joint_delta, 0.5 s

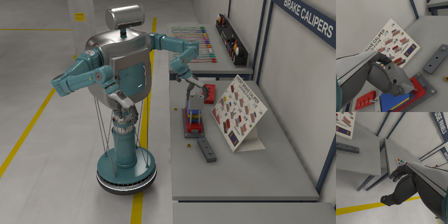R joints 92 62 -60 86 78 -78 11, 578 -392 318, 0 0 -100, 98 17 0, 59, tips 15 10 125, 24 84 125, 6 84 125. L joints 101 12 -89 81 58 -106 109, 579 90 237, 0 0 -100, -70 -71 0, 78, tips 14 -1 124, 24 -94 126, 6 -94 126. Torso joints 300. Base. Camera 1511 -1087 1074, -59 61 -53, 71 70 1

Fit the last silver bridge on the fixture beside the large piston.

R500501500501500500500499t500501500i500500500m500500500 L510497460497525527521485t501469498i499515501m500516499 B500500500
